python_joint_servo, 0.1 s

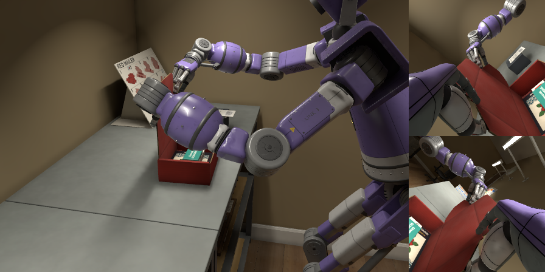R joints 88 36 -45 75 114 -64 -75, 610 -77 1018, 30 47 -83, -6 88 48, 35, tips 13 12 124, 16 80 126, 6 44 74, -10 40 67. L joints 74 39 -19 80 103 -76 -73, 594 180 1017, 35 -44 -83, -5 87 -48, 17, tips 13 -22 123, 17 -66 123, 6 -43 71, -10 -40 63. Torso joints 416. Base. Camera 217 1180 1385, 21 -90 -37, -97 -23 0
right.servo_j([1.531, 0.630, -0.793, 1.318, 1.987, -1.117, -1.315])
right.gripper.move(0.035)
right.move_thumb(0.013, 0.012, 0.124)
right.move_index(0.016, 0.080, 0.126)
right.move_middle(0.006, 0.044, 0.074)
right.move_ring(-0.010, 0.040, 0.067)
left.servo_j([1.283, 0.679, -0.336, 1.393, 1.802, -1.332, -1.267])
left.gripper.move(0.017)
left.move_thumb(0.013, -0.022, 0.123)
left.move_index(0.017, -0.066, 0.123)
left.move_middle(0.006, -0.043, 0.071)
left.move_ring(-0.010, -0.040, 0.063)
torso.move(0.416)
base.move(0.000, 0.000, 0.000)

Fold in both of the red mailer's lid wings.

right.servo_j([1.508, 0.681, -0.816, 1.424, 1.933, -1.004, -1.087])
right.gripper.move(0.036)
right.move_thumb(0.015, 0.011, 0.125)
right.move_index(0.015, 0.082, 0.125)
right.move_middle(0.006, 0.044, 0.073)
left.servo_j([1.237, 0.711, -0.334, 1.490, 1.755, -1.243, -1.055])
left.gripper.move(0.012)
left.move_thumb(0.016, -0.026, 0.123)
left.move_index(0.016, -0.067, 0.124)
left.move_middle(0.006, -0.043, 0.069)
left.move_ring(-0.010, -0.040, 0.061)
